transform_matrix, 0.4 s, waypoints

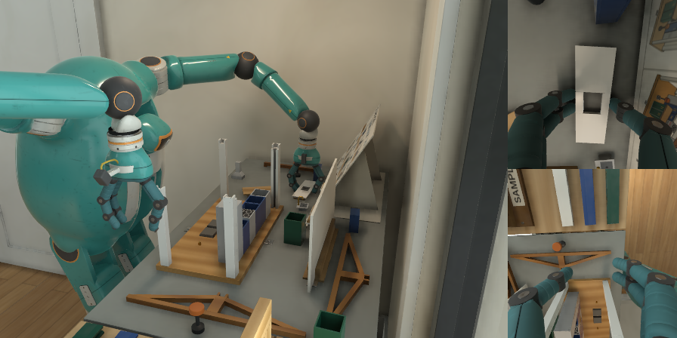R 319 -350 207, 0 0 -100, -100 -1 0, 57, tips 0 -37 145, 12 37 146, -12 37 146. L 501 371 2, -1 1 -100, 100 -9 -1, 46, tips 0 32 145, 12 -31 146, -12 -31 146. Base. Camera 759 -970 584, -29 89 -35, 95 31 -1
right matrix: 0.006 -1.000 0.003 0.319 -1.000 -0.006 0.002 -0.350 -0.002 -0.003 -1.000 0.207; gripper: 0.057; thumb: 0.000 -0.037 0.145; index: 0.012 0.037 0.146; middle: -0.012 0.037 0.146
left matrix: 0.091 0.996 -0.012 0.501 0.996 -0.091 0.005 0.371 0.004 -0.012 -1.000 0.002; gripper: 0.046; thumb: 0.000 0.032 0.145; index: 0.012 -0.031 0.146; middle: -0.012 -0.031 0.146
base: 0.000 0.000 0.000

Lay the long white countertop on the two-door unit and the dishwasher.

right matrix: 0.006 -1.000 0.003 0.319 -1.000 -0.006 0.000 -0.350 0.000 -0.003 -1.000 0.208; index: 0.012 0.036 0.146; middle: -0.012 0.036 0.146
left matrix: 0.091 0.996 -0.016 0.501 0.996 -0.091 0.006 0.371 0.004 -0.016 -1.000 0.061; gripper: 0.029; thumb: 0.000 0.018 0.142; index: 0.012 -0.020 0.144; middle: -0.012 -0.020 0.144
